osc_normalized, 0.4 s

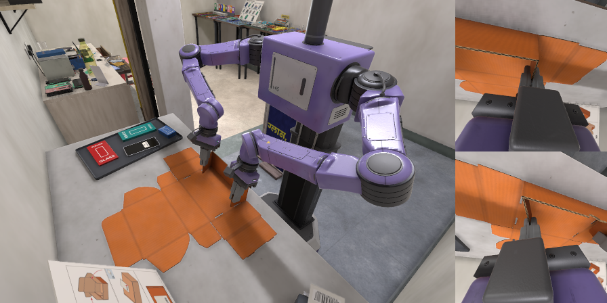R 440 -87 871, 23 7 -97, -53 85 -6, 2. L 429 117 856, 33 2 -94, -6 100 0, 6. Base. Camera 724 529 1465, -42 -66 -63, -84 54 0

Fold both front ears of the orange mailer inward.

[0.036, -0.140, 0.001, 0.082, 0.005, -0.577, 1.00, 0.000, 0.000, 0.000, 0.000, 0.000, 0.000, 1.00, 0.000, 0.000, 0.000]
